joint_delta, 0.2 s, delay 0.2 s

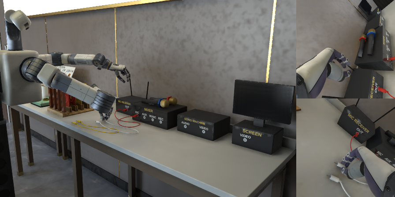R joints 51 51 -73 121 30 -72 70, 493 -155 826, -2 7 -100, 100 6 -2, 5, tips 15 38 124, 24 58 126, 7 57 125, -10 42 57, -22 41 52. L joints 92 9 -91 74 59 -34 25, 685 -149 1050, 41 -20 -89, -51 76 -40, 12, tips 16 -33 124, 24 -60 126, 6 -60 125, -10 -40 66, -22 -39 60. Torso joints 673. Base. Camera -479 -1475 1326, 70 67 -22, 69 -72 0

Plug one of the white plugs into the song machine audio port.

R537524549524582413575495t502515495i498491497m499493497r500501499l500500500 L500500500500500500500501t500500500i500500499m501500500r500500500l500500500
